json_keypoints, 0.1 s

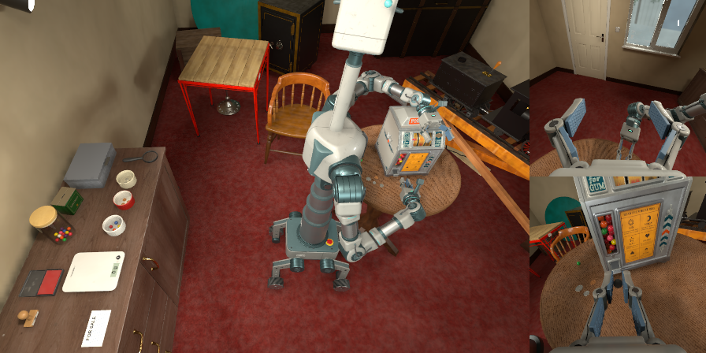R 396 22 69, 12 95 -27, 98 -15 -11, 14. L 446 25 351, 19 -96 -19, -97 -21 9, 96. Base. Camera -247 -906 1275, -3 62 -79, 100 3 -1
{"right": {"points": [382.0, -92.7, 101.8, 379.4, 24.5, 71.0, 413.0, 19.3, 67.4]}, "left": {"points": [422.9, 140.1, 374.1, 389.7, 12.3, 356.4, 502.5, 37.1, 345.5]}, "base": [0.0, 0.0, 0.000]}

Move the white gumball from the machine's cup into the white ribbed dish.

{"right": {"points": [376.9, -134.7, 119.1, 389.5, -20.3, 81.4, 419.3, -29.7, 76.3]}, "left": {"points": [423.1, 140.4, 374.2, 390.0, 12.5, 356.3, 502.8, 37.4, 345.5]}}
